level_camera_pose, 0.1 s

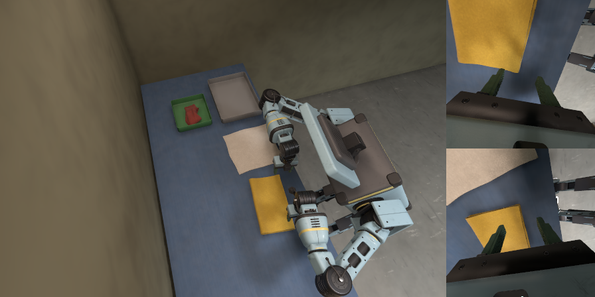R 257 1275 704, -1 100 -1, 99 1 14, 66. L 296 1281 458, 1 100 -1, 99 -1 15, 66. Base. Camera 2179, -3 83 55, 100 4 0
R564819426499600499599501514066 L574820365501600499599499515066 B500500500

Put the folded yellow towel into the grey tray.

R563826426493600499599507512066 L572827363495600498599505513066
